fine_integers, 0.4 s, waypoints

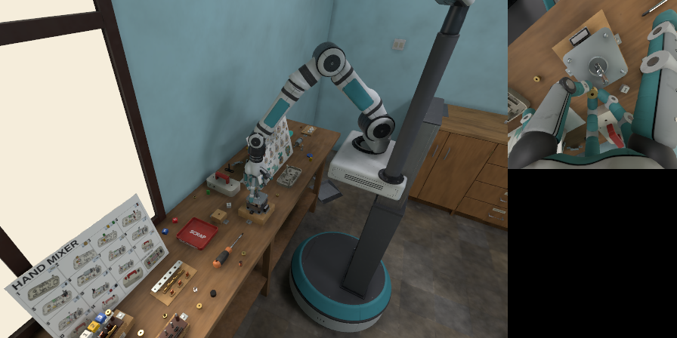R 459 304 121, -5 13 -99, 100 8 -4, 13, tips 0 -14 147, 108 -35 134, 9 11 147, -9 12 147, -108 -35 133. Base. Camera -24 1137 958, 41 -69 -60, -86 -52 2
45939,30375,12088,-20458,-22191,-909,1302,0,-1399,14660,10804,-3523,13356,933,1099,14678,-874,1236,14686,-10787,-3545,13340,0,0,0

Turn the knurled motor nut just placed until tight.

45889,30370,12175,-24750,-17505,-1364,1233,0,-1495,14658,10906,-3538,13236,935,1114,14688,-927,1216,14692,-10872,-3566,13218,-4,-20,-2
